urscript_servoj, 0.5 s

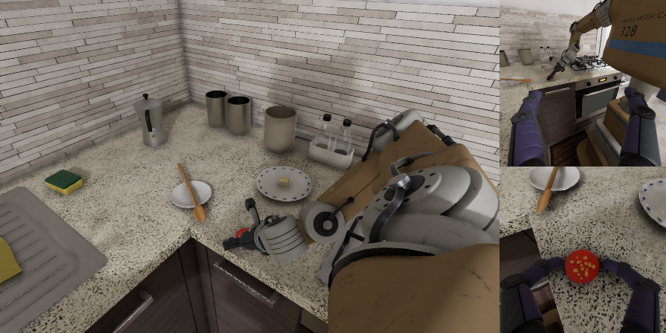R joints 42 79 -98 128 17 -68 -172, 350 -453 11, 63 -33 -71, -46 -89 0, 58, tips 0 -38 137, 0 37 137. L joints 64 30 -58 70 -84 54 108, 341 75 211, -45 -88 -13, -89 44 7, 126, tips 0 75 146, 0 -74 147. Torso joints 580. Camera 67 -73 566, 47 -67 -58, -82 -58 0
servoj([0.7407, 1.3719, -1.7020, 2.2426, 0.3035, -1.1922, -3.0059]) # right
rq_move(138) # right
set_thumb([0.000, -0.038, 0.137]) # right
set_index([0.000, 0.037, 0.137]) # right
servoj([1.1170, 0.5175, -1.0056, 1.2233, -1.4633, 0.9350, 1.8799]) # left
rq_move(0) # left
set_thumb([0.000, 0.075, 0.146]) # left
set_index([0.000, -0.074, 0.147]) # left
set_torso([0.580])

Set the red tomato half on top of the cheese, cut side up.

servoj([0.7411, 1.3729, -1.6975, 2.2423, 0.2895, -1.1906, -2.9959]) # right
rq_move(166) # right
set_thumb([0.000, -0.032, 0.130]) # right
set_index([0.000, 0.028, 0.131]) # right
